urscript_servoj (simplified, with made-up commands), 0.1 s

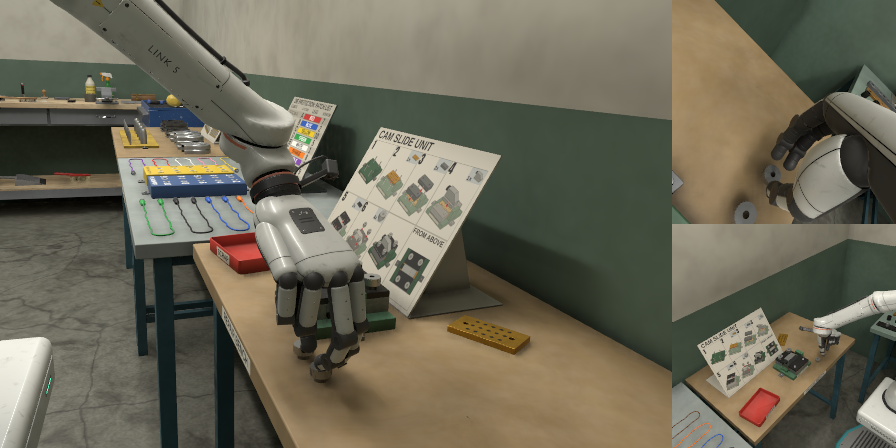R joints -14 5 124 -64 67 95, 522 -19 46, 0 0 -100, 31 -95 0, 26, tips 20 43 176, 34 92 178, 9 89 177, -15 61 80, -31 59 72. Torso joints 457. Base. Camera 316 -655 389, 32 91 -26, 95 -32 4
servoj([-0.2435, 0.0872, 2.1667, -1.1099, 1.1763, 1.6517])
rq_move(206)
set_thumb([0.020, 0.043, 0.176])
set_index([0.034, 0.092, 0.178])
set_middle([0.009, 0.089, 0.177])
set_ring([-0.015, 0.061, 0.080])
set_little([-0.031, 0.059, 0.072])
set_torso([0.457])
set_base([0.000, 0.000, 0.0000])

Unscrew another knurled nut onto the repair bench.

servoj([-0.2636, 0.0833, 2.1093, -1.1008, 1.2462, 1.5944])
rq_move(200)
set_thumb([0.021, 0.042, 0.176])
set_index([0.034, 0.092, 0.179])
set_middle([0.009, 0.092, 0.177])
set_ring([-0.015, 0.059, 0.085])
set_little([-0.030, 0.056, 0.078])
set_base([0.000, 0.000, 0.0001])
